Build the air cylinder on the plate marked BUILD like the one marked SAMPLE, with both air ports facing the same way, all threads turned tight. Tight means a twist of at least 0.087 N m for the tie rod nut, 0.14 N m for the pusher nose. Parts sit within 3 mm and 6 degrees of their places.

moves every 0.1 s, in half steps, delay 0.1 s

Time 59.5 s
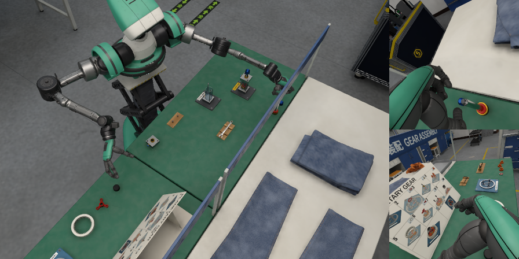C557 R425827411565567463450500413096t515488623i521606624m504606625r487607622l472604602e334791494 L631851539500600500401500487027t517482606i516424608m506457574r490460566l479461559e543814593

Lt499519517i503477516m499473543
Lt497526513i505476510m500448545
Lt499521505i505487503m501445528
Lt499512499i505496500m501465508
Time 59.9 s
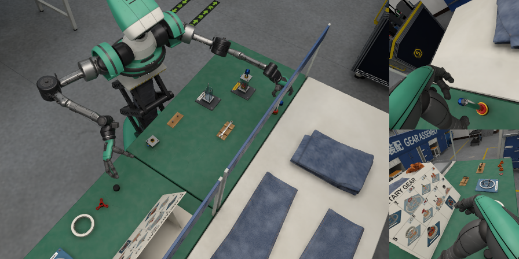C557 R425827411565567463450500413096t515488623i521606624m504606625r487607622l472604602e334791494 L631851539500600500401500487068t516500624i519401625m505434617r490460566l479461559e543814594

Lt500505499i503497500m501482500
hold
hold
L499512503t500493502i500502501m500502500
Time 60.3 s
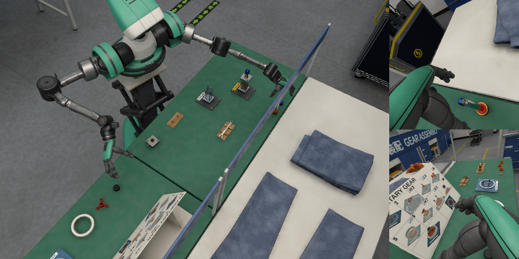C557 R425827411565567463450500413096t515488623i521606624m504606625r487607622l472604602e334791494 L631851539500600500401500487096t515512623i523395624m506394626r490460566l479461559e543814594

L500524504t500488502i500507501m500509500
L500528504501500502500t500488501i500512501m500511500
L500522504t500489500i500512500m500511500
L500520500t500491500i500510500m500511500
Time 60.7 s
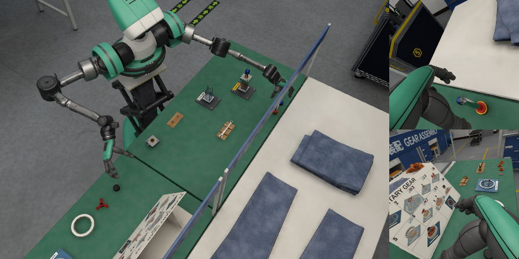C557 R425827411565567463450500413096t515488623i521606624m504606625r487607622l472604602e334791494 L631855540500600500401500487085t515502625i523402626m506402626r490460566l479461559e543815594

L500518500t500490500i500510500m500512500
L500512500t500488500i500511500m500512500
Lt500490500i500510500m500512500
Lt500490500i500511500m500512500
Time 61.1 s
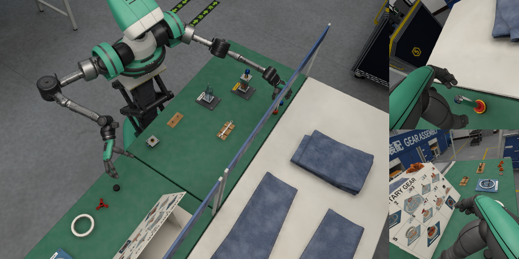C557 R425827411565567463450500413096t515488623i521606624m504606625r487607622l472604602e334791494 L631859540499600500401500487055t515488625i523418626m506418626r490460566l479461559e542816594

Lt500491500i500511500m500511500
Lt500492500i500506500m500506500
Lt500497500i500504500m500504500
Lt500499499i500502499m500502499
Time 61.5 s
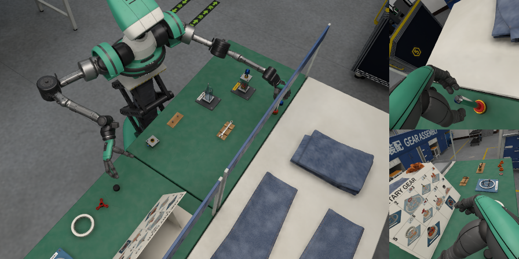C557 R425827411565567463450500413096t515488623i521606624m504606625r487607622l472604602e334791494 L631859540499600500401500487035t515478625i523429626m506429626r490460566l479461559e542816594

Lt500499500i500502500m500501500
Lt500495500i501505500m500505500
hold
Lt500494500i500506500m500505500
Lt500494500i500506500m500506500
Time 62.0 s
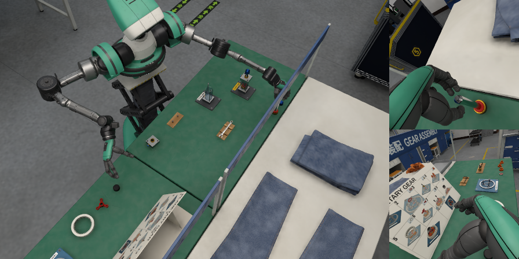C557 R425827411565567463450500413096t515488623i521606624m504606625r487607622l472604602e334791494 L631859540499600500401500487024t515473625i524434626m506435626r490460566l479461559e542816594

Li500506500m500505500
Lt500495500i500506500m500506500
Lt500495500i500506500m500506500
Lt500495500i500506500m500506500
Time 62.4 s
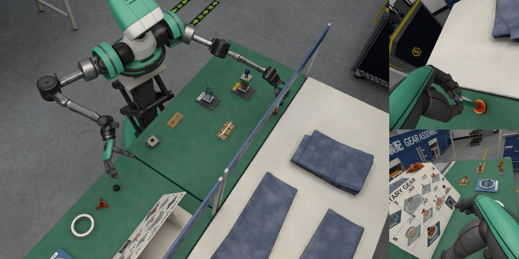C557 R425827411565567463450500413096t515488623i521606624m504606625r487607622l472604602e334791494 L631859540499600500401500487013t515468625i524441626m506440626r490460566l479461559e542816594

Lt499494500i500502500m500506500
L498500501t500498499i499503499
Lt501492497i498506498m500502498r500500499l500500499
Lt502487495i498509497m500505496r500500497l500500497
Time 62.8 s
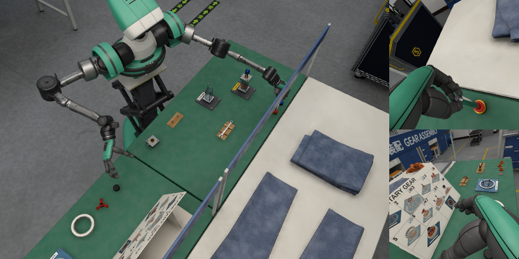C557 R425827411565567463450500413096t515488623i521606624m504606625r487607622l472604602e334791494 L631858540500600500401500487005t515465625i524443626m506447626r490460566l479461559e542817594

Lm500504497
Lt501488496r500500497
Lr500500497l501499497
hold
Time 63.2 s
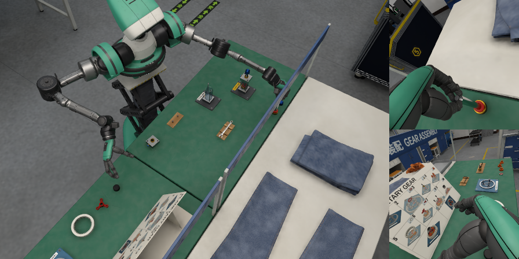C557 R425827411565567463450500413096t515488623i521606624m504606625r487607622l472604602e334791494 L631859540500600500401500487003t515464624i524444626m507446625r490460563l479461557e542817594

Lr500500497
Lr500500497l500500498
hold
Lt502488496r500499498l500500498
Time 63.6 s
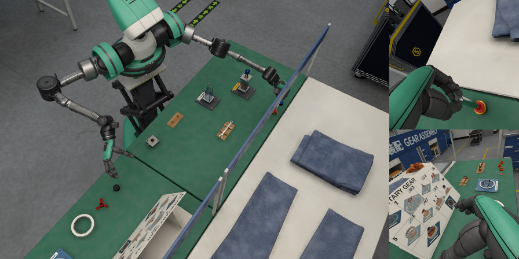C557 R425827411565567463450500413096t515488623i521606624m504606625r487607622l472604602e334791494 L631858540500600500401500487003t515463624i524444626m507446625r491460559l479460554e542817594

hold
hold
Lr499499499l500499499
hold
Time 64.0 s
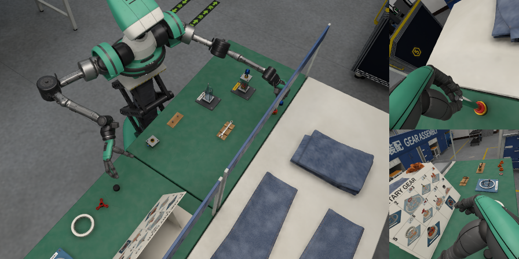C557 R425827411565567463450500413096t515488623i521606624m504606625r487607622l472604602e334791494 L631858540500600500401500487003t515463624i524444626m507446625r491459558l479460552e542817594

hold
Li498508497r500499499l500499499
hold
hold
hold
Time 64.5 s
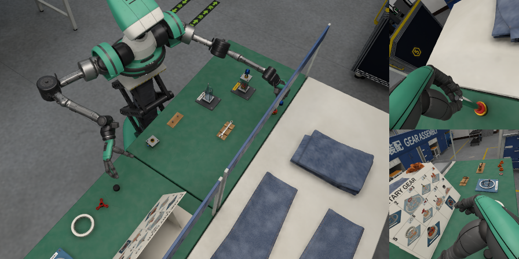C557 R425827411565567463450500413096t515488623i521606624m504606625r487607622l472604602e334791494 L631858540500600500401500487003t515463624i524444626m507446625r490458556l478458551e542817594

L500488500
L500476500
L498466501t503488496i498509497r500499500
L491468505t503486495i498510496m499505497
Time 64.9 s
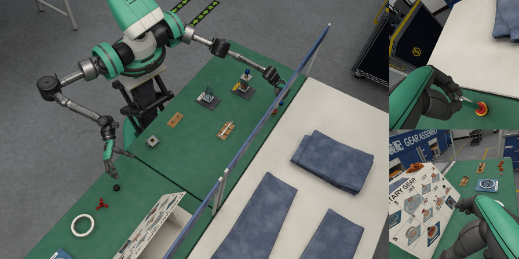C557 R425827411564567463450500413096t515488623i521606624m504606625r487607622l472604602e334791494 L631856540499600500401499487003t515463624i524444626m507447625r490458556l478458551e543816594

L475476513500496500500t503485495i497511496
L459488521500492500500t503484494i497512495
L455494523500490500500i496513495m500501500
L461496520500492500500
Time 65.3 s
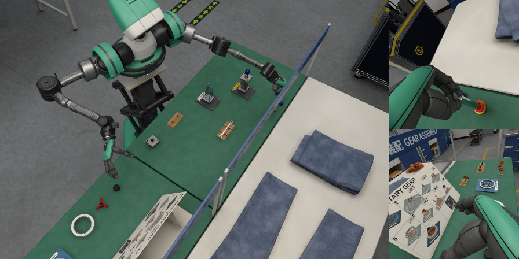C557 R425827411565567463451500413096t515488623i521606624m504606625r487607622l472604602e334791494 L625852543500600500401500483000t514461623i525444626m506450623r490457556l478458551e543819603

L477498512e502504526
Le503496510
L499496498
Lt505486495i496515494
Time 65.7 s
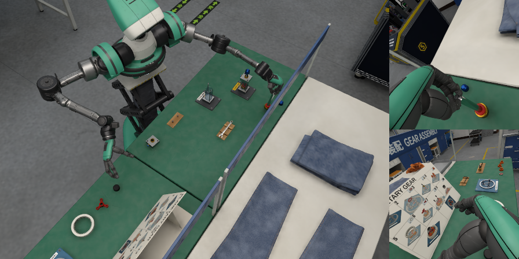C557 R425827411564567463450500413096t515488623i521606624m504606625r487607622l472604602e334791494 L621852545500600500402500480000t514460623i525443626m506450623r490457556l478458551e544820606

B499500501
B494504508
Lm500499501 B484510520
B473516533
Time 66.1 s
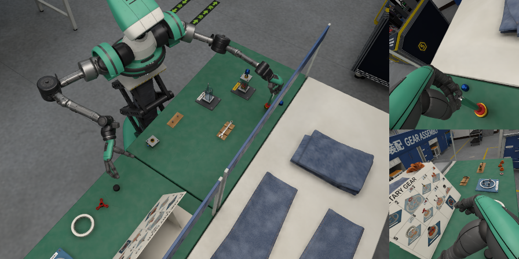C557 R427827411565567464451501413096t515488623i521606624m504606625r487607622l472604602e335791494 L621852546500600501402500480000t514461623i524443626m506451623r490457556l478458551e543820608

Lt505486495i497514494 B463521543
B458524550
Li497515494 B457524551
B461522548
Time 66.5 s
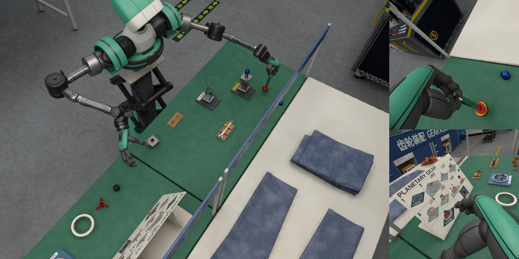C557 R447826433569567474464500407096t515488623i521606624m504606625r487607622l472604602e345791502 L620852595500600500406500466000t515461623i525443626m506450623r490457556l478458551e533820649

L496496493500500500500 B467519540
Li495515494 B476514529
B488507515
hold
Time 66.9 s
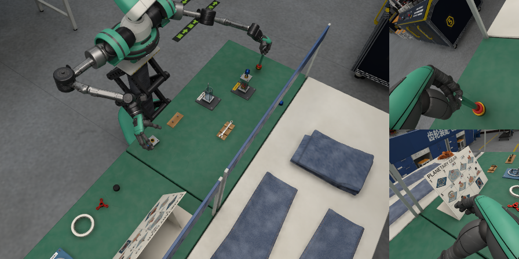C557 R460826452572567481474500403096t515488623i521606624m504606625r487607622l472604602e351791508 L614852631500600500410500456000t515460623i525443626m506451623r490457556l478458551e524820671

Lt506486495m501498502
hold
hold
hold
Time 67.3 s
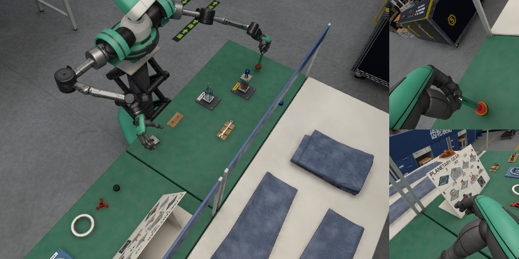C557 R461827450572567482475501403096t515488623i521606624m504606625r487607622l472604602e351791507 L615853629500600500410500456000t516461624i524443626m506451624r490457556l478458551e524820670

hold
hold
hold
Lt503485494m500497501
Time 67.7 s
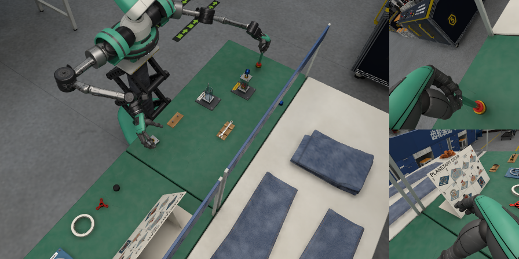C557 R460826451572567481475500403096t515488623i521606624m504606625r487607622l472604602e351791508 L614852631500600500410500456000t517461624i523443627m506451624r490457556l478458551e524820670

hold
L485492501500502500500
L462488497500506500500
L441480490500512500500
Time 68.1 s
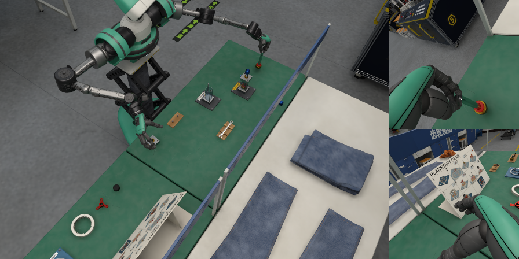C557 R460827451572567481475500403096t515488623i521606624m504606625r487607622l472604602e351791508 L613852630500600500410500456000t516461624i523442627m506450624r490457556l478458551e524820671

L422474479500518500500t503486495
L410468474498520501500
L402468471499522503500
L400466470501522502500
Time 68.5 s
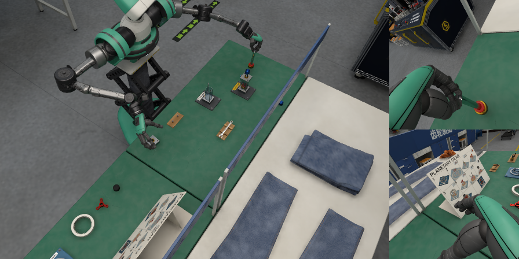C557 R460827451572567481475500403096t515488623i521606624m504606625r487607622l472604602e351791508 L595847626501600500405500469000t516461624i523443627m506450624r490457556l478458551e519822684

L400466470501524502500
L401466469499524503500e490488530
L402466467499524503500
L406464460498524501500
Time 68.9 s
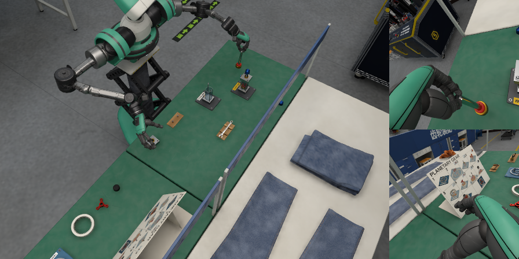C557 R460826451572567481475500403096t515488623i521606624m504606625r487607622l472604602e351791508 L574840619500600500401500486000t516461624i523443627m506450624r490457556l478458551e517821690

L409464454499524503500
L416462444501526502500
L423462436500528500500e520492461
L430460428498528501500e527472457
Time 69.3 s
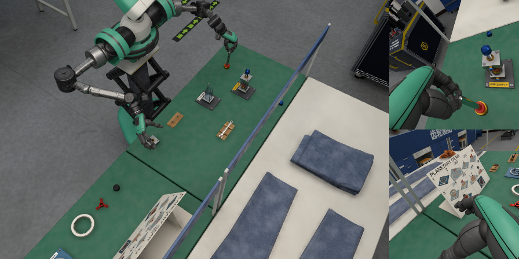C557 R460827451572567481475500403096t515488623i521606624m504606625r487607622l472604602e351791508 L555833608501600500400501505000t516461624i523443627m506450624r490457556l478458551e520821685

L438460422499528503500e531458451
L444460416499528503500e531452446
L448460414498528501500e527446443
L450460415500528500500e523456435
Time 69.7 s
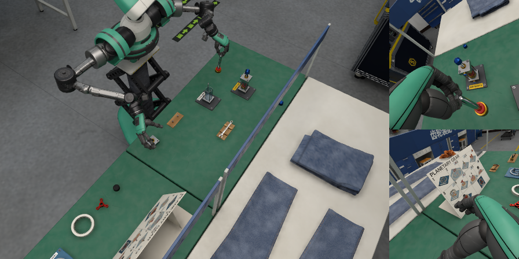C557 R460827451572567481474500403096t515488623i521606624m504606625r487607622l472604602e351791508 L542825591500600500403500526000t516461624i523443627m506450624r490457556l478458551e526811674

L454460418500528500500t502486495e517460435
L461468428498524501500e509464444
L472474440498518501500e506476454
L485490461498512501500
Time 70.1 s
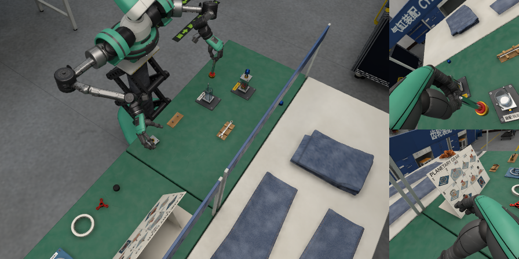C557 R460827450572567481475500403096t515488623i521606624m504606625r487607622l472604602e351791508 L534819575500600500409500542000t515461624i523443627m506450624r490457556l478458551e528804663

L495512480498506501500
L499516494
hold
hold
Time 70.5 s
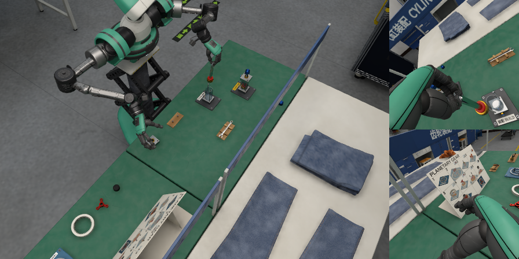C557 R460827451572567481475500403096t515488623i521606624m504606625r487607622l472604602e351791508 L532820570500600500412500547000t515461624i523443627m506450624r490457556l478458551e528805659

L498498501
hold
L500498500
L499498498
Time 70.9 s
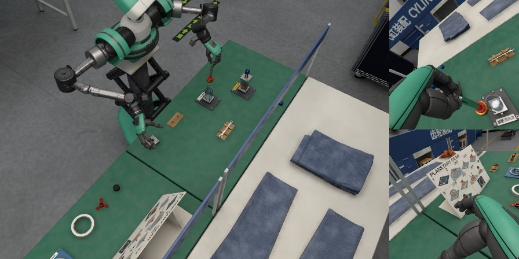C557 R460827451572567481475500403096t515488623i521606624m504606625r487607622l472604602e351791508 L531820570500600500412500547000t515461624i523443627m506450624r490457556l478458551e528805659

L495500485500500496500
L489500474501500493500
L486502469501500493500
L486504469500500491500
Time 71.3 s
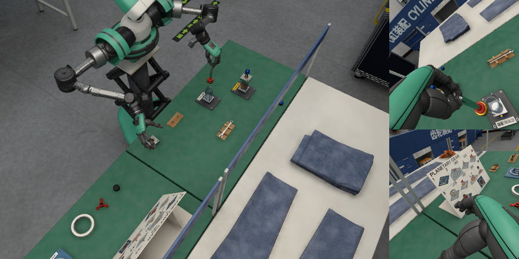C557 R460827451572567481475500403096t515488623i521606624m504606625r487607622l472604602e351791508 L530821566503600500412503547000t515461624i523443627m506450624r490457556l478458551e528805654

L490510476
L495514485498500496500
L497520495
L498522501
